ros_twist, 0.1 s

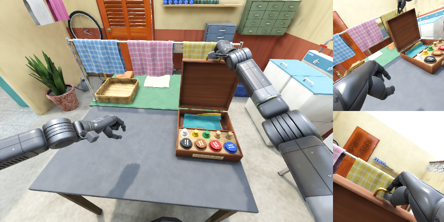R 817 -185 1224, 71 16 -69, 70 -2 71, 0, tips 15 41 124, 17 51 124, 7 44 65, -10 41 57, -21 39 52. L 414 236 1021, 18 -33 -93, -93 24 -27, 10, tips 15 -29 124, 15 -64 125, 6 -43 74, -10 -40 66, -21 -39 59. Base. Head 5 42. Camera 79 9 1473, 74 6 -67, 9 -100 0

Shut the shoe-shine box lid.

right_twist: {linear: {x: -0.077, y: 0.003, z: 0.005}, angular: {x: 0.00, y: 0.00, z: 0.00}}
right_gripper: {position: 0.000}
right_thumb: {thumb_x: 0.000, thumb_y: 0.000, thumb_z: 0.000}
right_index: {index_x: 0.000, index_y: 0.000, index_z: 0.000}
right_middle: {middle_x: 0.000, middle_y: 0.000, middle_z: 0.000}
right_ring: {ring_x: 0.000, ring_y: 0.000, ring_z: 0.000}
right_little: {little_x: 0.000, little_y: 0.000, little_z: 0.000}
left_twist: {linear: {x: 0.000, y: 0.000, z: 0.000}, angular: {x: 0.00, y: 0.00, z: 0.00}}
left_gripper: {position: 0.010}
left_thumb: {thumb_x: 0.000, thumb_y: 0.000, thumb_z: 0.000}
left_index: {index_x: 0.000, index_y: 0.000, index_z: 0.000}
left_middle: {middle_x: 0.000, middle_y: 0.000, middle_z: 0.000}
left_ring: {ring_x: 0.000, ring_y: 0.000, ring_z: 0.000}
left_little: {little_x: 0.000, little_y: 0.000, little_z: 0.000}
cmd_vel: {linear: {x: 0.000, y: 0.000}, angular: {z: 0.00}}
head: {pan: 0.00, tilt: 0.00}
